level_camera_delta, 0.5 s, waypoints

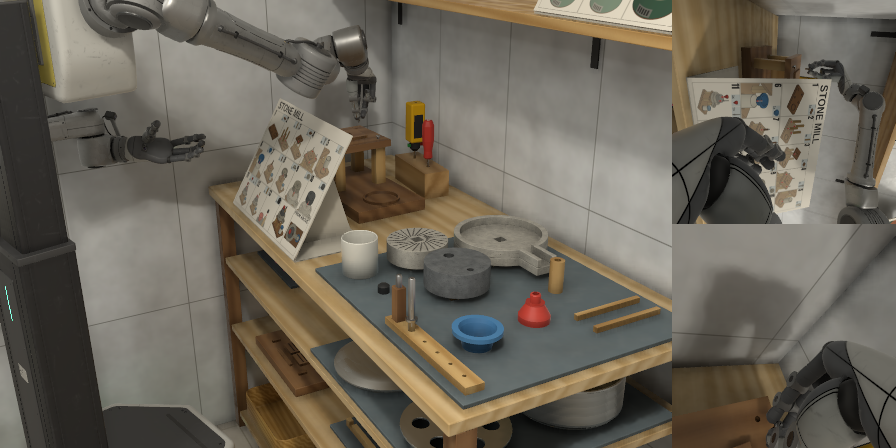R 44 522 2086, -1 100 -1, 34 1 94, 3, tips 17 40 134, 26 59 136, 7 59 135, -11 44 66. L -390 485 1819, 70 -49 -52, -71 -53 -46, 104, tips 9 10 133, 25 -112 135, 6 -113 135, -11 -113 131. Base. Camera 1520, -1 37 93, 100 3 0

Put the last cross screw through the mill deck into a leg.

R494511521501497499497t498503499i500498499m500499500r500500500 L500500500500500500500t500500500i500500500m500500500 B500500500
